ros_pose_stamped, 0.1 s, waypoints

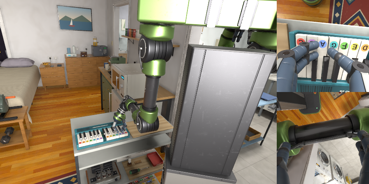R 274 -199 1612, 0 0 -100, 100 0 0, 126, tips 0 -75 146, 12 74 147, -12 74 147. L 329 431 916, -8 -5 -100, -55 84 0, 15, tips 0 17 146, 12 -16 147, -12 -15 147. Base. Camera -619 191 1641, 92 12 -38, 15 -99 6
right_pose: {position: {x: 0.2740, y: -0.1994, z: 1.6116}, orientation: {x: -0.707, y: -0.707, z: 0.000, w: 0.001}}
right_gripper: {position: 0.1261}
right_thumb: {thumb_x: 0.0000, thumb_y: -0.0749, thumb_z: 0.1456}
right_index: {index_x: 0.0115, index_y: 0.0736, index_z: 0.1467}
right_middle: {middle_x: -0.0115, middle_y: 0.0736, middle_z: 0.1467}
left_pose: {position: {x: 0.3291, y: 0.4311, z: 0.9159}, orientation: {x: 0.287, y: -0.957, z: 0.013, w: 0.046}}
left_gripper: {position: 0.0155}
left_thumb: {thumb_x: 0.0000, thumb_y: 0.0172, thumb_z: 0.1456}
left_index: {index_x: 0.0115, index_y: -0.0156, index_z: 0.1469}
left_middle: {middle_x: -0.0115, middle_y: -0.0152, middle_z: 0.1469}
base: {forward: 0.0000, left: 0.0000, turn_left: 0.000}

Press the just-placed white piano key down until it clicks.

right_pose: {position: {x: 0.2744, y: -0.1993, z: 1.6117}, orientation: {x: -0.707, y: -0.707, z: 0.000, w: 0.000}}
left_pose: {position: {x: 0.3299, y: 0.4311, z: 0.9143}, orientation: {x: 0.285, y: -0.957, z: 0.016, w: 0.045}}
left_gripper: {position: 0.0042}
left_thumb: {thumb_x: 0.0000, thumb_y: 0.0111, thumb_z: 0.1451}
left_index: {index_x: 0.0115, index_y: -0.0101, index_z: 0.1469}
left_middle: {middle_x: -0.0115, middle_y: -0.0099, middle_z: 0.1464}
base: {forward: -0.0002, left: 0.0000, turn_left: 0.000}
